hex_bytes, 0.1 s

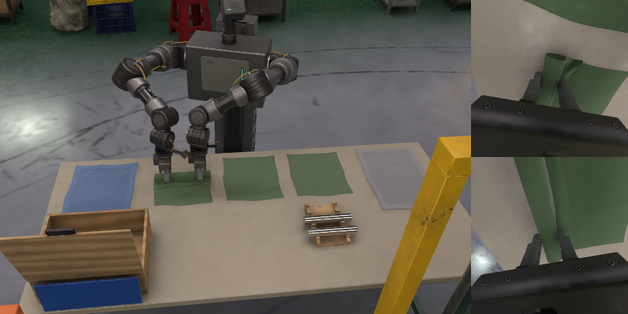R -262 1225 1388, -1 100 9, 11 9 -99, 31. L -127 1226 1402, -1 100 9, 11 9 -99, 31. Base. Camera 1259, 1 63 78, 100 -1 0

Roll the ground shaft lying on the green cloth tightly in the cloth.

8028087DC8857F27E9CEC7FA8157DC8857FE805FFF800800800
